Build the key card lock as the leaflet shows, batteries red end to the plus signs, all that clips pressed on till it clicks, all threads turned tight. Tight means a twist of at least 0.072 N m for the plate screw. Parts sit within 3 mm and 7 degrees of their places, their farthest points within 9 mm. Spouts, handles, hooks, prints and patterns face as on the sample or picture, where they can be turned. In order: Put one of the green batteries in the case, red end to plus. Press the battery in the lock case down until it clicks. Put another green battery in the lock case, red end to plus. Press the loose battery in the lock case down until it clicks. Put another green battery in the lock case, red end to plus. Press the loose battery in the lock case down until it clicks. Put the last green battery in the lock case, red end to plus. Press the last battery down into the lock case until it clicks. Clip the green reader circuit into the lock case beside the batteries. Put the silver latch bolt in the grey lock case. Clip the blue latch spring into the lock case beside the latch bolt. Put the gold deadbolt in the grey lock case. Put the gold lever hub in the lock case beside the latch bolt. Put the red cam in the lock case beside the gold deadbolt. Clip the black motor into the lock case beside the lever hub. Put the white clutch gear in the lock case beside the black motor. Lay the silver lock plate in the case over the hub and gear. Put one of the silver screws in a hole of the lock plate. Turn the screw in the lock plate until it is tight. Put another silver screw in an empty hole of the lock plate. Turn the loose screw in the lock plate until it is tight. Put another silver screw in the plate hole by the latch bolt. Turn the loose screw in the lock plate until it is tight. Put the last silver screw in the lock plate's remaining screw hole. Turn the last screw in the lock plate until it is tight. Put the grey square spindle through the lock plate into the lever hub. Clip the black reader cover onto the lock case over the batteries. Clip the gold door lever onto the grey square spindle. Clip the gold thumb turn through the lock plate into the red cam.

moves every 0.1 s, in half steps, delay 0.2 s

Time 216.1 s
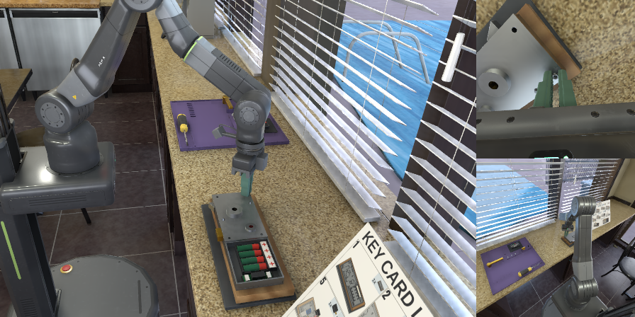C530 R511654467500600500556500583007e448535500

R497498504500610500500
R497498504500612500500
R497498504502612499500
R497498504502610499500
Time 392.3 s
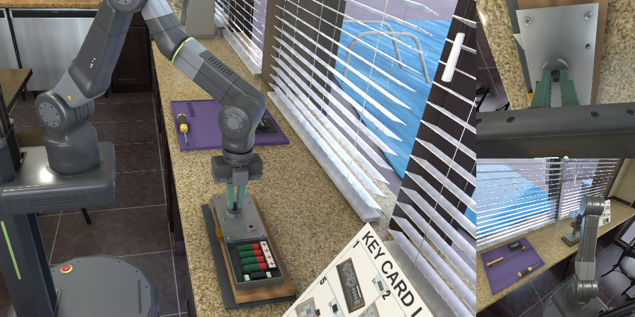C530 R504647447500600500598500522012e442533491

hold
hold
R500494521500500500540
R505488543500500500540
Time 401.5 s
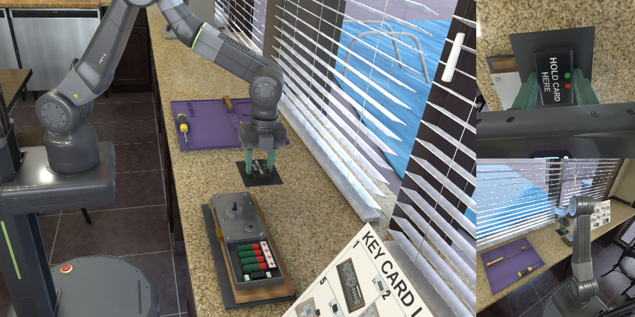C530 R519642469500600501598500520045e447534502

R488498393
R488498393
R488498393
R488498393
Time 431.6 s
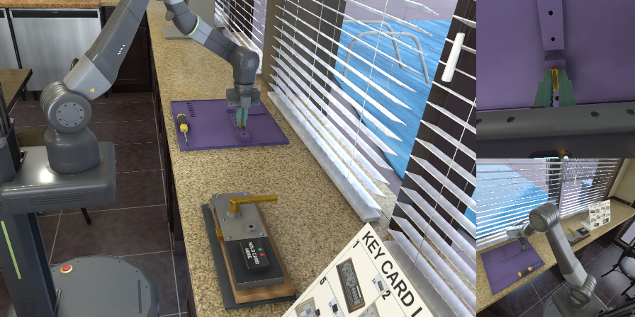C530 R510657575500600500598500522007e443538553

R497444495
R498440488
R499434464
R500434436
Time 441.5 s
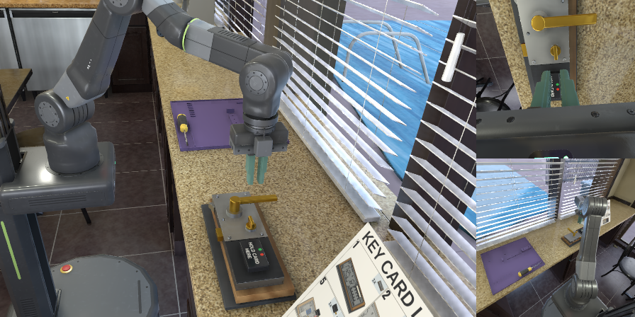C530 R513622433500600500598500521012e442535487

hold
hold
hold
hold
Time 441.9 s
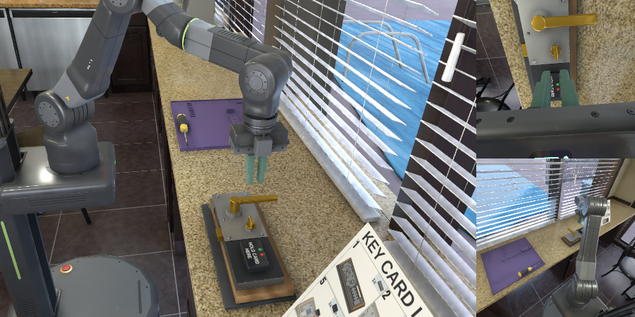C530 R513622433500600500598500521012e442535487

done
